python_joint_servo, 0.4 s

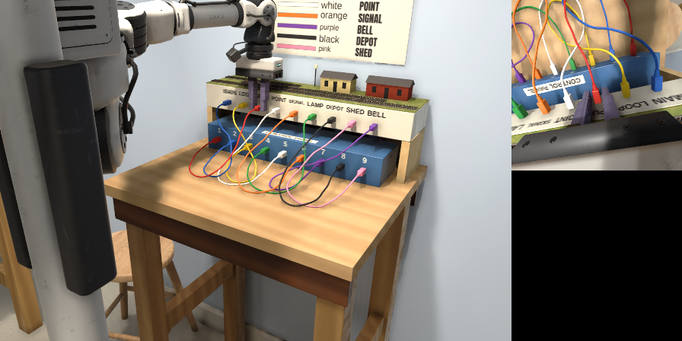R joints -45 104 95 63 -105 -92 -18, 865 145 131, 0 0 -100, 0 100 0, 20. Torso joints 631. Base. Camera -59 -447 407, 77 50 -38, 55 -84 1
arm.servo_j([-0.784, 1.812, 1.660, 1.099, -1.832, -1.606, -0.312])
arm.gripper.move(0.020)
torso.move(0.631)
base.move(0.000, 0.000, 0.000)

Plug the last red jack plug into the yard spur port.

arm.servo_j([-0.889, 1.916, 1.604, 1.244, -1.915, -1.653, -0.368])
torso.move(0.629)
